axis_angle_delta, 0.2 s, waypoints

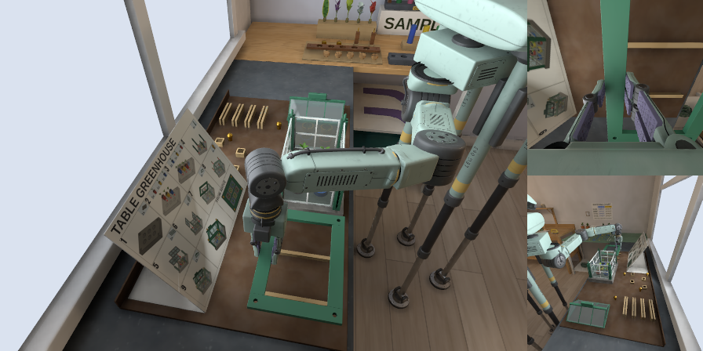R 808 242 100, 1 0 -100, -86 50 -1, 29. Base. Camera 939 649 750, -22 -69 -69, -94 33 -2

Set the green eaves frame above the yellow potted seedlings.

position: -0.3 -0.5 3.8; rotation: 0.62 0.79 -0.02 0.3; gripper: 0.0
base: 0.0 0.0 0.0
